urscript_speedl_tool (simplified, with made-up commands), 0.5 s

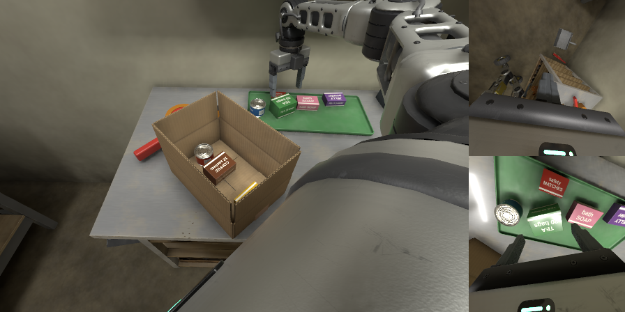R 170 419 593, 7 99 -14, 89 0 46, 93. L -494 247 -59, -6 97 25, -22 -26 94, 0. Base. Head -43 53. Camera 1339, 0 80 60, 100 0 0

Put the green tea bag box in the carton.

right: speedl(in_tool([0.008, -0.001, 0.064, 0.00, 0.00, 0.00]), a=5)
right: rq_move(40)
left: speedl(in_tool([0.000, 0.000, 0.000, 0.00, 0.00, 0.00]), a=5)
left: rq_move(254)
set_base([0.000, 0.000, 0.000])
set_head([0.00, 0.00])
